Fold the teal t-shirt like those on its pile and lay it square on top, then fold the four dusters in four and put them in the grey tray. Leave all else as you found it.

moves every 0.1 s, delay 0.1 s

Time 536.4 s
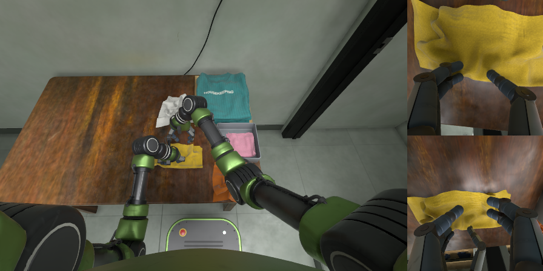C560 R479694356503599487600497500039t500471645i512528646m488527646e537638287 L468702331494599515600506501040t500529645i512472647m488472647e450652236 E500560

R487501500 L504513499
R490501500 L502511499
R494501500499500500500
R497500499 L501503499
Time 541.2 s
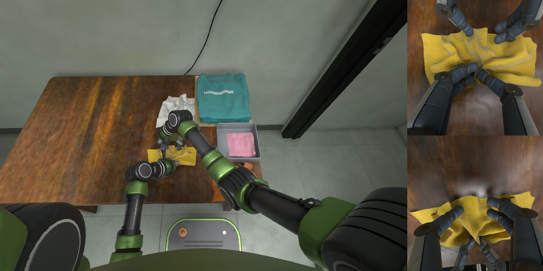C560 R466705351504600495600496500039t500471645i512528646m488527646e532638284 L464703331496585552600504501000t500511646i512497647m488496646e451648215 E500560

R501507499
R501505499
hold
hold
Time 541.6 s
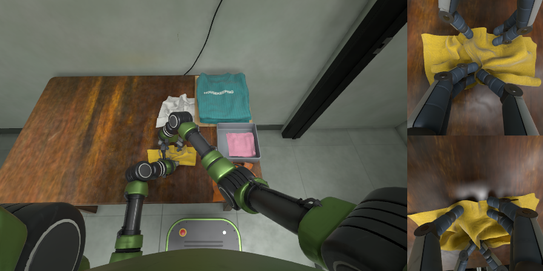C560 R466706351503600496600497500039t500472645i512528646m488527646e532638284 L464703331496585552600504501000t500511646i512497647m488496646e451648215 E500560

R501502499500500500500
Rt500499500
hold
Rt500498500
Rt500498501
R502500499 L500499499499500500500
R502497500499500499500 L500499499498500500500
R502492501498500499500t500498501 L500499500496500500500
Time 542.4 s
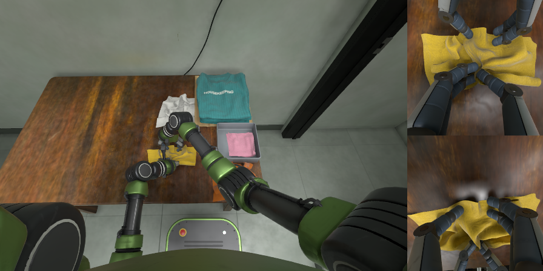C560 R466706351503600496600497500039t500471645i512528646m488527646e532638284 L464703331496585552600504501000t500511646i512497647m488496646e451648216 E500560

R502487502t500498501 L501499500494499500500
R504483504497500500500 L501499500492499500500
R507481506t500501499 L501499500491500500500
R512480508497500501500 L501499500490500500500
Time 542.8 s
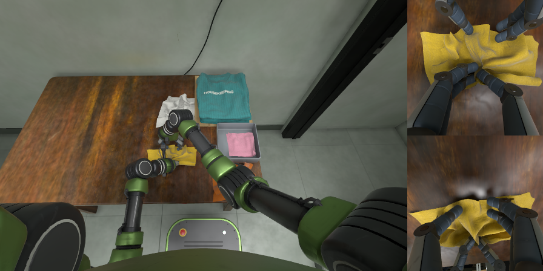C560 R466704352503600494600497500041t500469646i512528646m488527646e532638285 L464703331496588547600504502000t500511646i512497647m488496646e451648218 E500560

R519480509497500501500 L501501501489500501500
R523481509 L501502501488499501500
R527485508498500501500 L501504501487499502500
R527489505500500502500 L501504501487499502500
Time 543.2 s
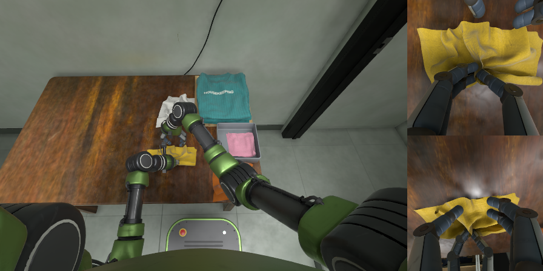C560 R472697355502600490600498500040t500471645i512528646m488527646e534638287 L464704331495593535600504502000t500511646i512497647m488496646e450650225 E500560

R527492502 L502505500487500501500
R526495500503500501500 L501505500489500501500
R527497498504500500500 L501505500490500501500
R525498497506500500500 L501505500493500501500
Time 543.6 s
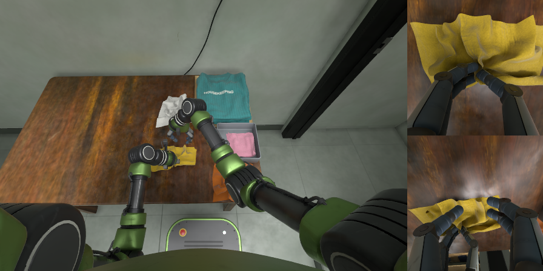C560 R480694356500600492600500500040t500471645i512528646m488527646e539640284 L464705331494597523600506501000t500511646i512497647m488496646e450651232 E500560

R522498497506500500500 L501504500494500500500
R515498497
hold
R504499499
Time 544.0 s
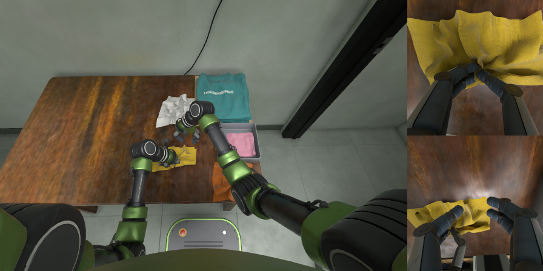C560 R486694356500600497600500500040t500471645i512528646m488527646e543643280 L464706331494598516600506501000t500511646i512497647m488496646e450652236 E500560

hold
hold
hold
L502501499t500484493i500511495m500510496
L503501499t500494496i500501497m500500498
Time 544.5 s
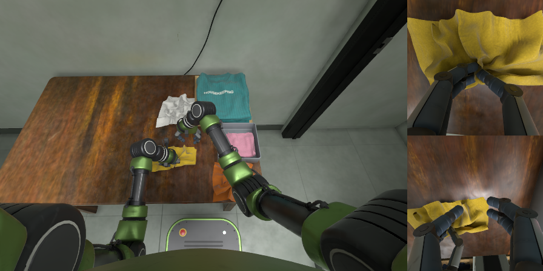C560 R487694356500600497600500500040t500471645i512528646m488527646e543643280 L464706331494599516600506501000t500511646i512497647m488496646e450652236 E500560

L504501499t500510500i500484500m500484501
L504501499t500520500i500479500m500477501
L504500499t500523501i500475501m500474501
L505500499t500521500m500479500
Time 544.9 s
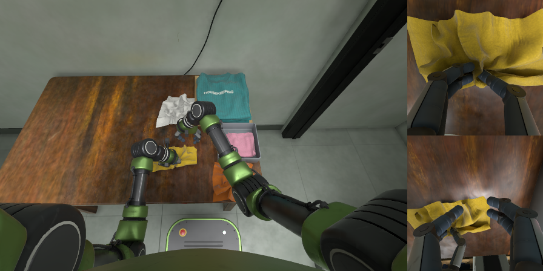C560 R487694356500600497600500500040t500471645i512528646m488527646e543643280 L465707331494599516600506501020t500520645i512483647m488482646e450652236 E500560

L505501499t500516500i500491500
L505501499t500511500m500497500
L505501499t500505501i500501500
L505501499t500494500i500506499m500505500
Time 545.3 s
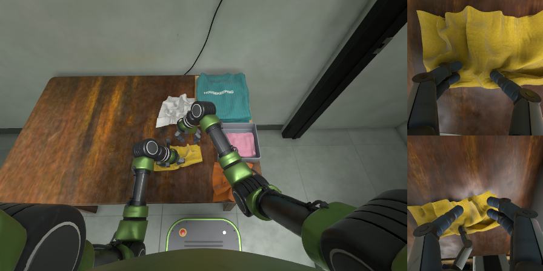C560 R487694356500600497600500500040t500471645i512528646m488527646e543643280 L466706331494599516600506501050t500535644i512470647m488467646e450652236 E500560

L505501499t500487499i500510498m500509499
L505501499t500482497i500512497m500512498
L504500499t500487497m500509498
L504500499t500494499i500505499m500505499
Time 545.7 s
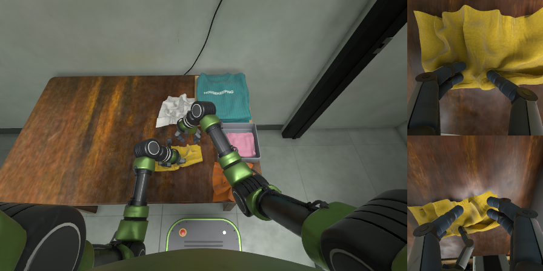C560 R487694356500600497600500500040t500471645i512528646m488527646e543643280 L468707331494599516600506501031t500525644i512479645m488475645e449652236 E500560

L505499499t500501502i500501501m500501501
L505498499t500504503i500498502m500498502
L503495500t500503502i500499501m500499501
L501490500t500501501i500500501
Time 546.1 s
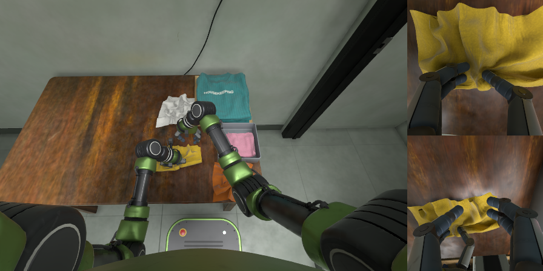C560 R487694356500600497600500500040t500471645i512528646m488527646e543643280 L469707331494599516600506501023t500521644i512482645m488478646e449652236 E500560

L499485502
L496481503t500509501i500488501m500492501
L493480505500500499500
L489481506
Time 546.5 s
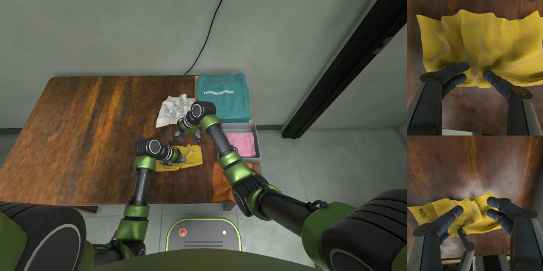C560 R487694356500600497600500500040t500471645i512528646m488527646e543643280 L469703332494598516600506501027t500523645i512480646m488477646e449652236 E500560

L485482508500499497500
L482484510500499497500
L479487512500499496500
L479490512500499496500
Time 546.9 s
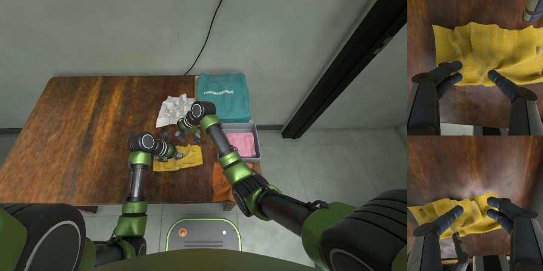C560 R487694356500600497600500500040t500471645i512528646m488527646e543643280 L465697334496599516600504502043t500531646i512470647m488470647e450652239 E500560

L479493513500498496500
L480496513500498497500
L481498514499498497500
L481499515499498497500
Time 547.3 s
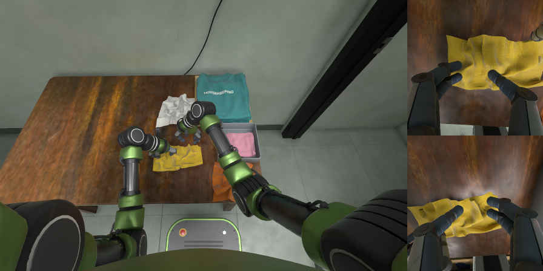C560 R487694356500600497600500500040t500471645i512528646m488527646e543643280 L457695339501599516600499503044t500531646i512470647m488470647e450652245 E500560

L482500515498498497500
L482499516498498498500
L484499514498498498500
L487499512498498499500
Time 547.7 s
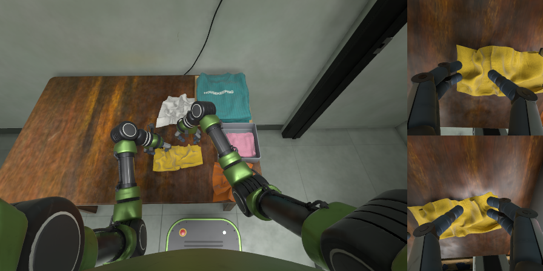C560 R487694356500600497600500500040t500471645i512528646m488527646e543643280 L452695343503599514600496505044t500531646i512470647m488470647e449652250 E500560

L492499507
hold
hold
hold
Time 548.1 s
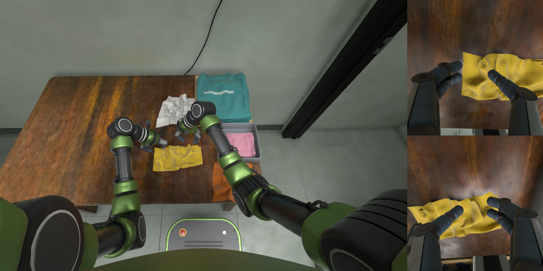C560 R487694356500600497600500500040t500471645i512528646m488527646e543643279 L449695346504599512600495507044t500531646i512470647m488470647e448651254 E500560

hold
hold
hold
L501500500
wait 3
R500500497501498500500t500503500i500497500m500496500 L502501500t500496500i500504500m500505500
R501501496501496500500t500504500i500496500 L503502500499501501500t500495500i500510500
R501502493501493500500i500496500m500496500 L505505501497501501500t500495500i500505500m500505500
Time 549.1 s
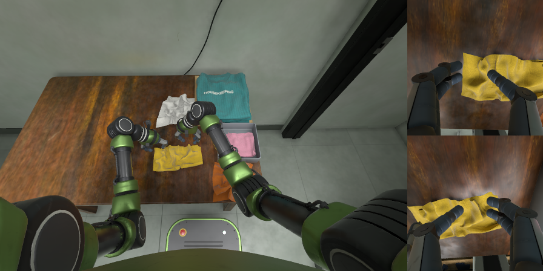C560 R487694355501600498600499502036t500473645i512526646m488525646e543643279 L449695347504599512600495507038t500528646i512473647m488473647e448651255 E500560

R501503492501491500500t500504500i500496500m500497500 L507507501496502502500t500495500i500505500m500505500
R501506491501489500500t500501500i500499500m500499500 L507510501496502502500t500495500i500504500m500505500
R501508491501489500500t500506499i500496499m500495499 L507511501496502502500t500498499i500503499m500502499
R501510492501490500500t500501500i500499500m500499500 L505511500497501502500t500493498i500507499m500506499
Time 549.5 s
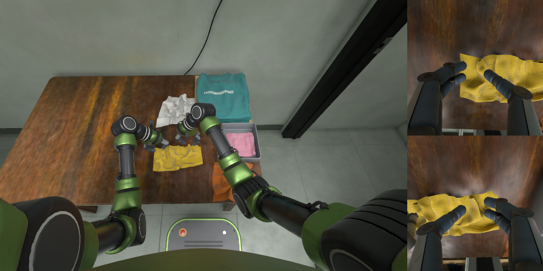C560 R487696353501600499599499512029t500476645i512523646m488522646e543644278 L451698347502600508600497505027t500523645i512479647m488478647e448651257 E500560

R501511493501491500500t500506498i500495499m500495499 L504511500497500502500t500497499i500502499m500502499
R500512494501493500500t500501500i500500501m500499500 L503511499497500501500t500493498i500505499m500506499
R500513495500494500500t500505499i500496499m500496499 L502511500497500501500t500503501i500499500m500499500
R500515496500495500500t500497502i500501501m500502501 L502512500498500501500t500502501i500498501m500499501
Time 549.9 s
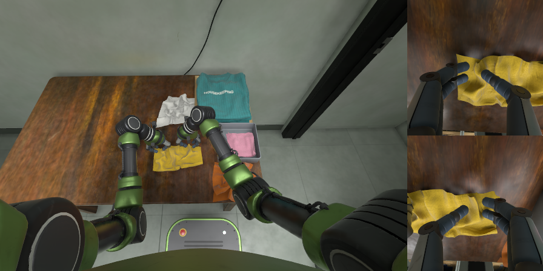C560 R487699351501600500598499520023t500480644i512521646m488519646e543644278 L452702347501600505600499505018t500518644i512483646m488482646e448651258 E500560

R500517497500496500500 L501511500498500501500t500503502
R499516497 L501510499
R499514498 L500507499499500501500
R499509499500499500500 L501505499
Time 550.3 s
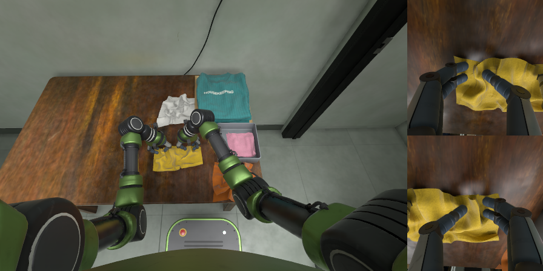C560 R487704351501600500597499524026t500478646i512521647m488521647e543644278 L452705347500600502600500505023t500521646i512480646m488480647e448651259 E500560

hold
R501501499
hold
R501499499 L500499499
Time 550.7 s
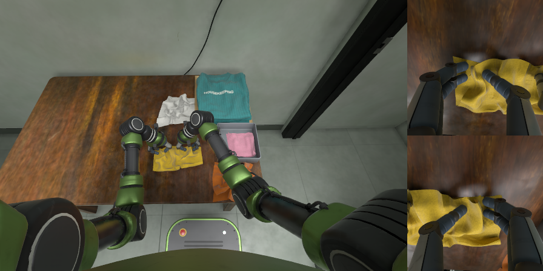C560 R487706351501600500597499525026t500477646i512521647m488521647e543644278 L452706347499600502600501505023t500521646i512480647m488480647e448651260 E500560

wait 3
L500499499
hold
hold
Rt500506500i500495500m500495500 Lt500494500i500505500m500505500
hold
Rt500506500i500495500m500495500 Li500505500m500505500
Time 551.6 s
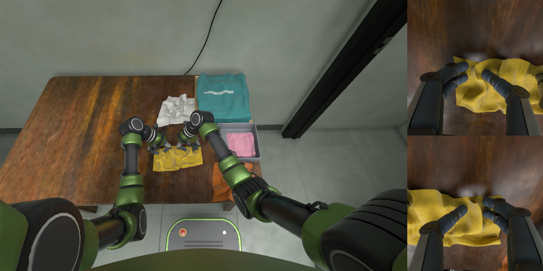C560 R487706351501600500597499525022t500480646i512519647m488519647e543644278 L452706347499600502600501505019t500518646i512482647m488482647e448651260 E500560

Rt500506500i500495500m500495500 Lt500494500i500505500m500505500
Rt500506500i500495500m500495500 Lt500494500i500505500m500505500
Rt500506500i500495500m500495500 Lt500494500i500505500m500505500
Rt500506500i500495500m500495500 Lt500494500i500505500m500506500
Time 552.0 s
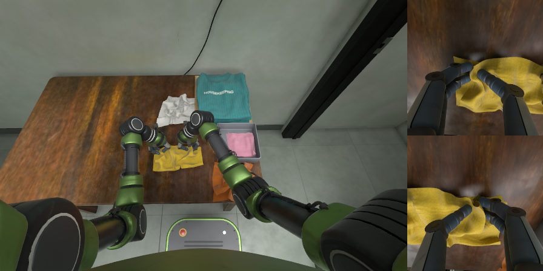C560 R487706351501600500597499525008t500488646i512513647m488513647e543644278 L452706347499600502600501505005t500511646i512489647m488488647e448651260 E500560

Rt500506500i500495500m500495500 Lt500494500i500505500m500506500
Rt500506500i500495500m500495500 Lt500494500i500505500m500506500
Rt500506500i500494500m500494500 Lt500494500i500506500m500506500
Rt500507499i500494499m500494499 Lt500497499i500506500m500508499
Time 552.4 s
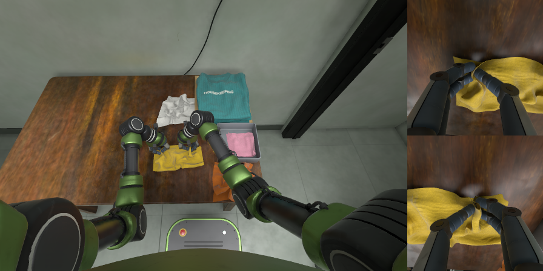C560 R487706351501600500597499525000t500493647i512509648m488508647e543644278 L452706347499600502600501505000t500507647i512492648m488491648e448651260 E500560

Rt500504499i500493499m500493499 Li500507499m500509498
Rt500502499i500492499m500493499 Lt500492497i500505498m500507497
Rt500504498i500497499m500497499 Lt500487495i500507496m500509496
Rt500510496i500494497m500494497 Lt500483493i500510495m500512494
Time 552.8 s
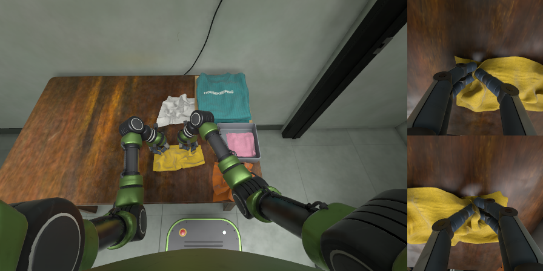C560 R487706351501600500597499525000t500492647i512506648m488506648e543644278 L452706347499600502600501505000t500507647i512494648m488493649e447651260 E500560

Rt500515494i500492496m500492496 Lt500483492
Rt500516493i500489495m500489495 Li500511495
Ri500489495
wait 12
R501497499501501500500 L500497499501500500500
R501494499501502501500 L500494499502499500500
R501490498502503501500 L500490499
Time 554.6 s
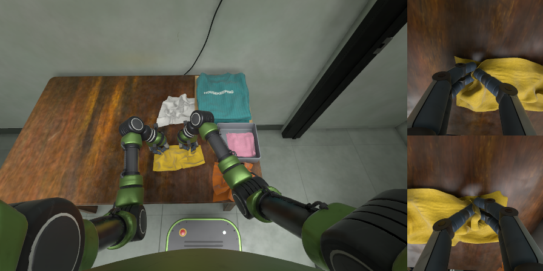C560 R487706351501600500597499525000t500494647i512506648m488506648e543644278 L452706347499600502600501505000t500506647i512494648m488493648e448651260 E500560

R501487498503504502500 L500487499503498499500
R501485498503505502500 L499485499503498499500
R501484498503505502500 L499484499504498499500
R501484498503506502500 L499484500504498499500
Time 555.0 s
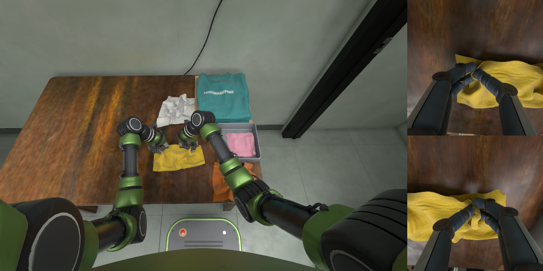C560 R487702350499600503598500520000t500494647i512506648m488506648e544645275 L452702347500600505600499507000t500506647i512494648m488493648e448651257 E500560

R502485498503505502500 L499484500504498499500
R501486499503505502500 L500486500503498499500
R501488499503504501500 L500488499
L500492499501499500500
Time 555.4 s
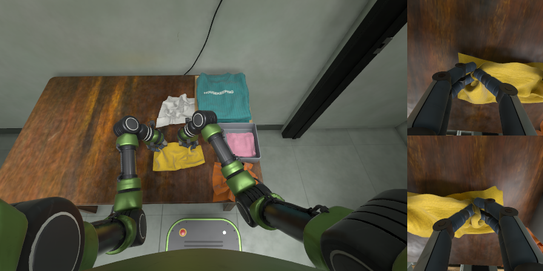C560 R487697350497600506599502515000t500494647i512506648m488506648e546646272 L451698348501600509600498509000t500506647i512494648m488493648e448651256 E500560

L500496499501499500500
R501498499
hold
hold
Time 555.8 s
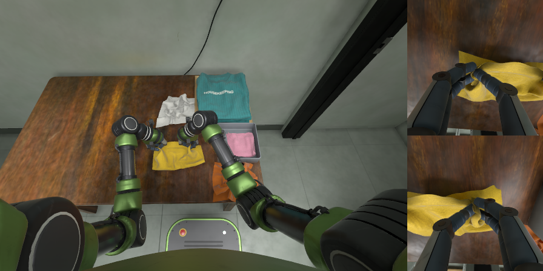C560 R487696350498600507599501513000t500494647i512506648m488506648e546647272 L451696348501599510599498510000t500506647i512494648m488493648e448651256 E500560

hold
hold
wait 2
R501494501501501501500 L500494501501500500500
R501488502502503501500 L500488503502500500500
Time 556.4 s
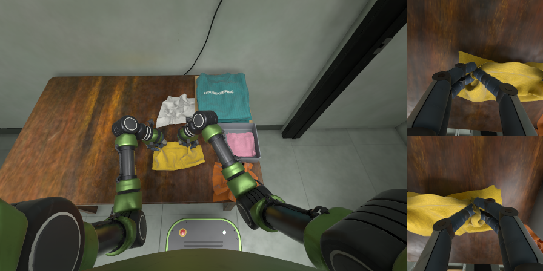C560 R487696350498600507599501513000t500494647i512506648m488506648e546647272 L451696348501599510599498510000t500506647i512494648m488493648e448651256 E500560

R502480505504506502500 L500480507504499499500
R502474507505508502500 L501474509505499499500
R503468510507509502500 L501468512506499499500
R503464512507510502500 L501463514506499499500
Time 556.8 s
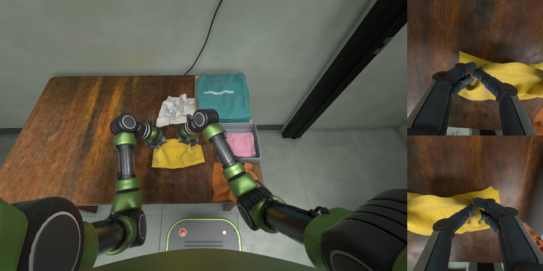C560 R487691352496599511600503508000t500494647i512506648m488506648e547647271 L451692349502599513599497510000t500506647i512494648m488493648e448651256 E500560

R503461514508510502500 L500461516507498499500
R502460515508510502500 L500460517507498499500
R502460516508509501500 L500461517507498499500
R502461516507509501500 L500461518506498499500
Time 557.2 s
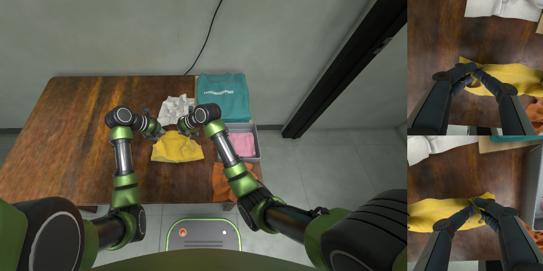C560 R488680356496598519600505498000t500494647i512506648m488506648e547647271 L451680355503598520599495512000t500506647i512494648m488493648e447651260 E500560

R503462517507508501500 L500461519506498500500
R502462518506507501500 L500462520506498500500
R502463519506506500500 L500463521506498500500
R502463520506505500500 L501463521506498500500
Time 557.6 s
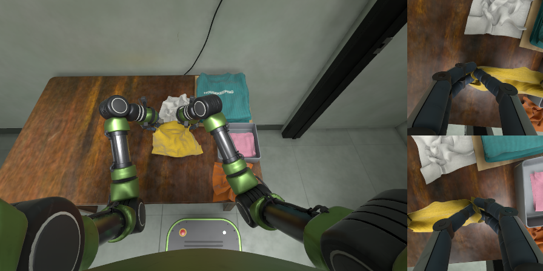C560 R488666363497596527599507489000t500494647i512506648m488506648e545645275 L451667362503596528599493513000t500506647i512494648m488493648e446649267 E500560

R502463521506505500500 L501463522505497500500
R503464522505505500500 L501464523505497500500
R503465524505505500500 L500464524505497500500
R502465524505504500500 L500465525505497500500
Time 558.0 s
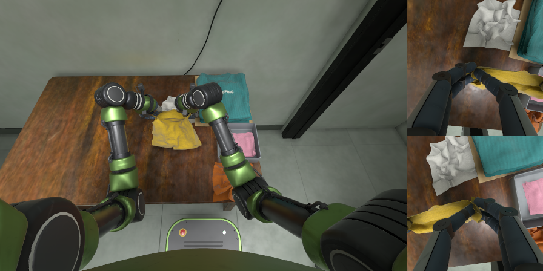C560 R489656369498595533598508484000t500494647i512506648m488506648e543643279 L451657368502595533599492515000t500506647i512494648m488493648e445647273 E500560

R502466525505503500500 L500465526505497500500
R502466526504503500500 L501467526505497500500
R502469525504503500500 L501469525
R502473524 L500472523503498500500
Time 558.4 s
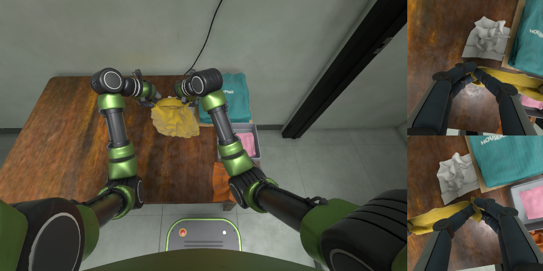C560 R489646377499593537598509481000t500494647i512506648m488506648e540640286 L451646376501593538598491518000t500506647i512494648m488493648e444644281 E500560

R502478520503501499500 L500477520503498500500
R503482516 L500482516
R503488509 L500489509502498501500
L500493504
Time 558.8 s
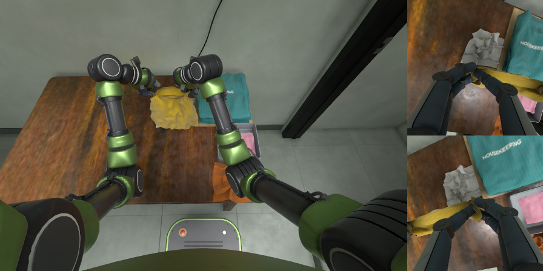C560 R489638384500592540597509480000t500494647i512506648m488506648e537635292 L451638383501592540598490519000t500506647i512494648m488493648e444640288 E500560

hold
hold
L499500499500500500500
hold
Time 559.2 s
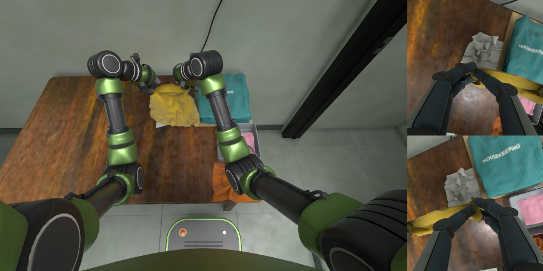C560 R489636385500591540598509480000t500494647i512506648m488506648e537634293 L452637385500591541597491520000t500506647i512494648m488493648e444639290 E500560

L499500499
hold
hold
hold
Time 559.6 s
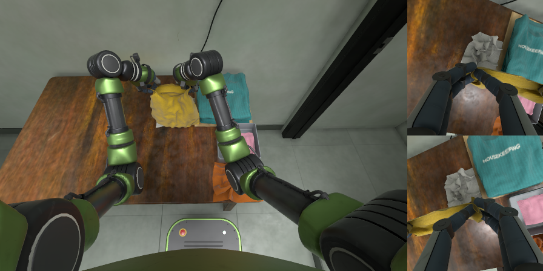C560 R489636385500591540598509480000t500494647i512506648m488506648e537634293 L452637385501591541598490520000t500506647i512494648m488493648e444639290 E500560

hold
hold
hold
hold
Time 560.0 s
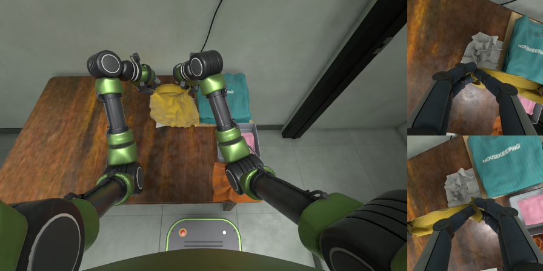C560 R489636385500591540598509480000t500494647i512506648m488506648e537634293 L451637385501591541598490520000t500506647i512494648m488493648e444639290 E500560

hold
R501502499 L500502499
R501504498500500500500 L500504498
R501507496500499500500 L500507496499501500500
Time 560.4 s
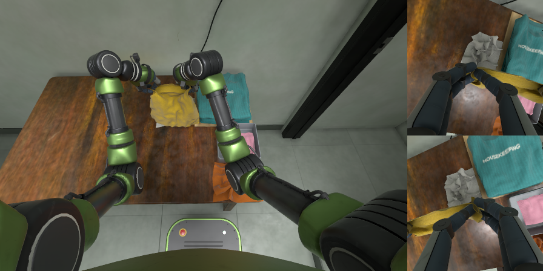C560 R489637385500591540598509480000t500494647i512506648m488506648e537634293 L452637385501591541598490520000t500506647i512494648m488493648e444640290 E500560

R501510495 L500509494
R501512493499499500500 L500512493
R501514491499499500500 L500514491499501500500
R501516489 L500516490
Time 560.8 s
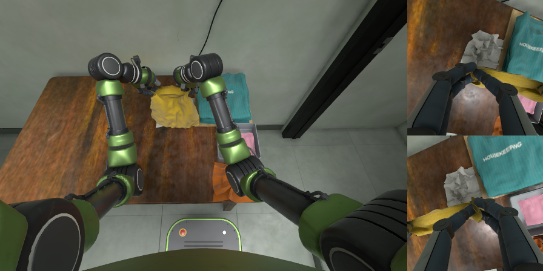C560 R489639384500592540598509480000t500494647i512506648m488506648e538635292 L452639384501591541598490519000t500506647i512494648m488493648e444640288 E500560

R501517488499500500500 L500516488498500501500
R501517487498500500500 L500517486
R501517485 L500517485
R501517483498500499500 L500517483498500501500
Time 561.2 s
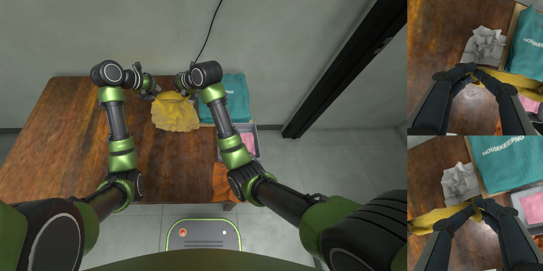C560 R489644381499592539598509481000t500494647i512506648m488506648e539638288 L452644381501592539598491519000t500506647i512494648m488493648e444642284 E500560

R501517481 L500518481
R501517478 L500517478
R502517476499499500500 L500517476499501501500
R501517474498499500500 L500517475499501501500
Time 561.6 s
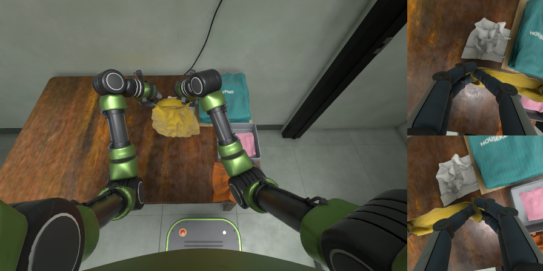C560 R489650375500593538598508480000t500494647i512506648m488506648e541642282 L452650375501593538598491519000t500506647i512494648m488493648e445646277 E500560

R501518474498498500500 L500518474498501501500
R501519475 L500519474
R501521475498499499500 L500521474498501500500
R501522475498499499500 L500521475498501500500
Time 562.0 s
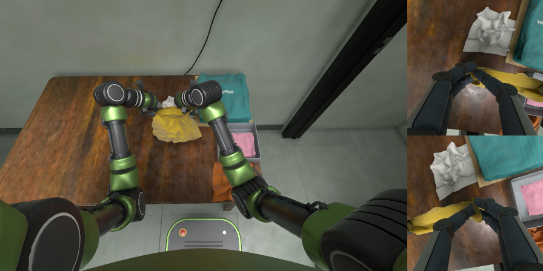C560 R489654369499593536598508482000t500494647i512506648m488506648e543644277 L452655368501593537598492518000t500506647i512494648m488493648e446648271 E500560

R501523474497499499500 L500523475497501500500
R501525474 L500524475497501501500
R501525474497499500500 L500525475497501501500
R501525474497499500500 L500525474
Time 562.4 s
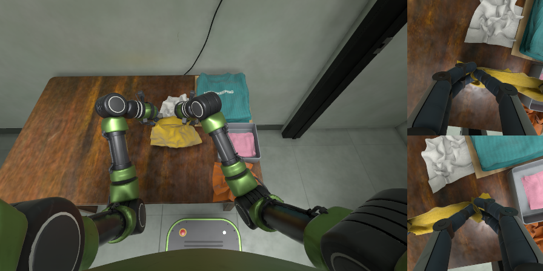C560 R489661361500594534598506483000t500494647i512506648m488506648e545647271 L452662361501594534598493517000t500506647i512494648m488493648e447650263 E500560

R501525474497499500500 L500525474497501501500
R501525474497499500500 L500525473
R501526473 L500525473497501501500
R501526472497498499500 L500525473497501500500
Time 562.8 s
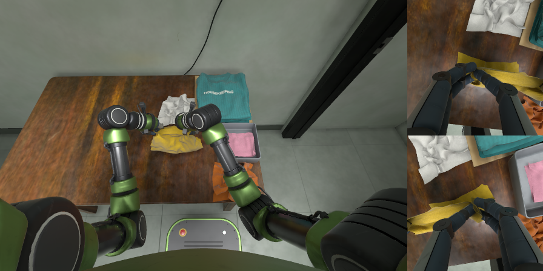C560 R489670352499595531598506484000t500494647i512506648m488506648e549649262 L452671352501595531599494516000t500506647i512494648m488493648e448652252 E500560

R501525472 L500525473497501500500
R501525472497498499500 L500524473497501500500
R501525472 L500524473498501501500
R501524472497499500500 L500523473498501501500
